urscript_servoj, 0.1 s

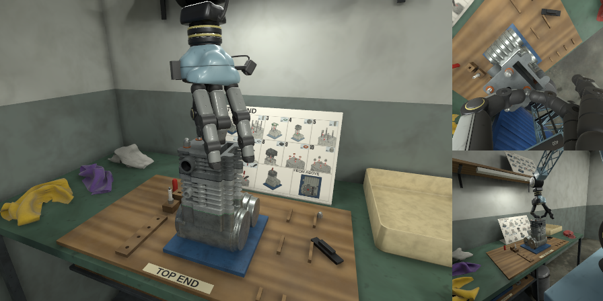R joints 32 15 22 109 -10 60 121, 604 -153 284, -4 -6 -100, -61 -79 7, 6, tips 0 -16 158, 30 94 176, 0 13 160, -30 95 176. Torso joints 455. Base. Camera 204 -407 442, 82 45 -35, 48 -88 -1
servoj([0.5656, 0.2543, 0.3781, 1.8948, -0.1827, 1.0482, 2.1202])
rq_move(246)
set_thumb([0.000, -0.016, 0.158])
set_index([0.030, 0.094, 0.176])
set_middle([0.000, 0.013, 0.160])
set_ring([-0.030, 0.095, 0.176])
set_torso([0.455])
set_base([0.000, 0.000, 0.0000])

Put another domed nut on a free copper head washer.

servoj([0.5155, 0.2640, 0.3134, 1.8802, -0.1443, 1.0709, 2.4955])
rq_move(255)
set_thumb([0.000, -0.011, 0.155])
set_middle([0.000, 0.001, 0.154])
set_base([0.000, 0.000, -0.0001])
